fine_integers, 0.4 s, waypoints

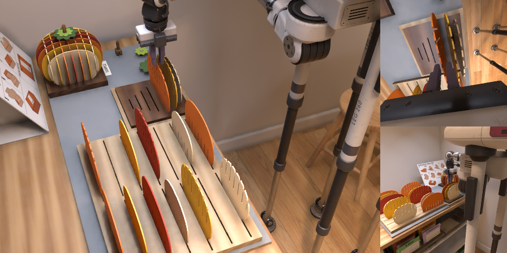R 604 -222 183, 0 0 -100, -100 -1 0, 13. Base. Camera 926 901 1016, -26 -68 -69, -94 35 1
60366,-22201,18347,22327,-22077,78,1317,0,0,0

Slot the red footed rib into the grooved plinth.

63375,-15909,22382,22330,-22071,86,1817,2,-3,-1
